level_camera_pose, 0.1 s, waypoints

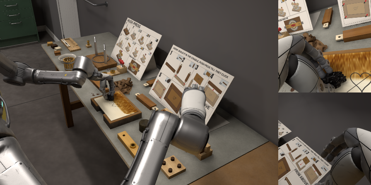R 162 489 694, 18 71 68, 18 -71 68, 55, tips 13 15 134, 25 87 135, 6 87 135, -11 87 131. L -153 727 1139, 16 98 -10, -52 0 -85, 20, tips 14 -26 135, 26 -62 136, 7 -62 136, -11 -47 60. Base. Camera 791, 0 53 85, 100 0 0
R541622424518571568518429568055t500500500i500500500m500500500r500500500 L462682535516598490448500415020t500500500i500500500m500500500r500500500 B500500500

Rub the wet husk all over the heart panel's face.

R541622424517571568518429569055i500501500m500499500 L463682532516598490447500415005t502482496i498506497m499508496r500501500
